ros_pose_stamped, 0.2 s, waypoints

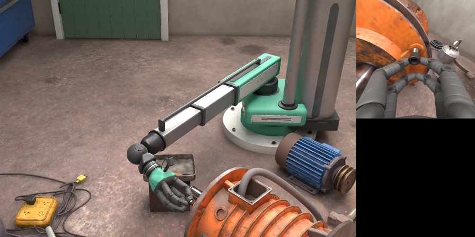R 397 899 263, -69 65 -32, 57 76 32, 15, tips 19 -17 146, 18 14 146, -18 5 143, -18 -5 143. Camera 349 1907 1184, 6 -86 -51, -100 -6 -1
pose: {position: {x: 0.3968, y: 0.8992, z: 0.2631}, orientation: {x: -0.165, y: -0.795, z: -0.306, w: 0.497}}
gripper: {position: 0.0153}
thumb: {thumb_x: 0.0186, thumb_y: -0.0173, thumb_z: 0.1458}
index: {index_x: 0.0184, index_y: 0.0140, index_z: 0.1458}
middle: {middle_x: -0.0184, middle_y: 0.0052, middle_z: 0.1432}
ring: {ring_x: -0.0184, ring_y: -0.0055, ring_z: 0.1430}

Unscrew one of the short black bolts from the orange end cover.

pose: {position: {x: 0.3980, y: 0.9043, z: 0.2694}, orientation: {x: 0.019, y: -0.803, z: -0.419, w: 0.423}}
gripper: {position: 0.0003}
thumb: {thumb_x: 0.0186, thumb_y: 0.0047, thumb_z: 0.1348}
index: {index_x: 0.0184, index_y: -0.0190, index_z: 0.1278}
middle: {middle_x: -0.0184, middle_y: -0.0188, middle_z: 0.1282}
ring: {ring_x: -0.0184, ring_y: 0.0185, ring_z: 0.1280}
